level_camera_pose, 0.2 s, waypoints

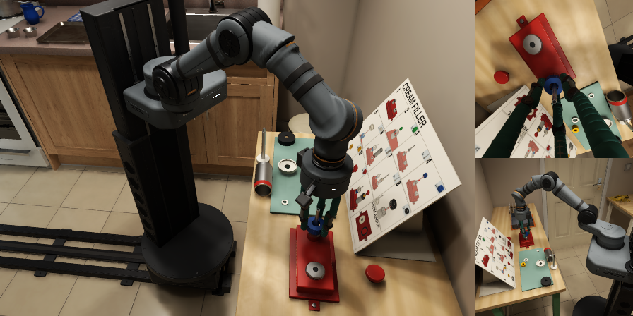R 169 661 514, 0 100 0, -100 0 -9, 39. Base. Camera 1615, -2 66 75, 100 2 0
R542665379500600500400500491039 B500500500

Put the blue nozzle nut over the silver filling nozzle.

R542668379501600499400501491035
